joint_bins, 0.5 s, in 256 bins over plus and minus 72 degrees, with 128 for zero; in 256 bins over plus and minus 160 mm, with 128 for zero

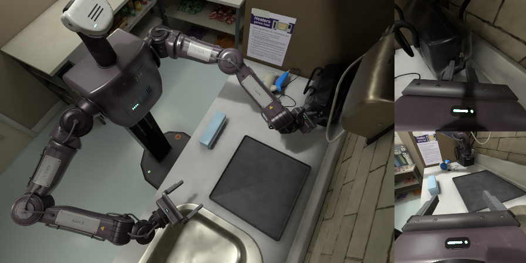R joints 51 76 -74 103 -17 46 -126, 490 -175 1055, 21 95 -24, 98 -22 0, 109. L joints 86 18 -126 39 -59 -39 -2, 737 435 1002, 46 78 -42, 86 -51 0, 26. Torso joints 801. Base. Camera 690 -219 1907, -36 29 -89, 79 60 -12

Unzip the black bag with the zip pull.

128 128 128 128 128 128 128 254 128 128 128 128 128 128 128 0 128 128 128 128
